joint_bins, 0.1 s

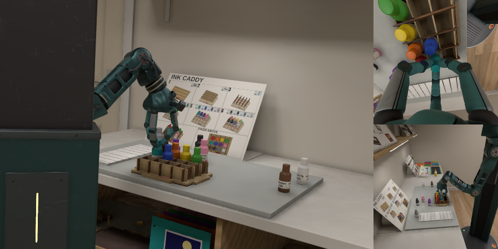R joints 58 9 120 -22 -94 -153, 239 -338 103, 0 0 -100, 7 100 0, 13, tips 0 -15 151, 12 7 152, -13 7 152. Torso joints 735. Base. Camera -1110 10 405, 94 -30 -17, -29 -95 7

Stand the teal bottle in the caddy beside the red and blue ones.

128 128 127 128 129 129 16 128 128 128 128 128 128 128 128 128 128 128 128 128
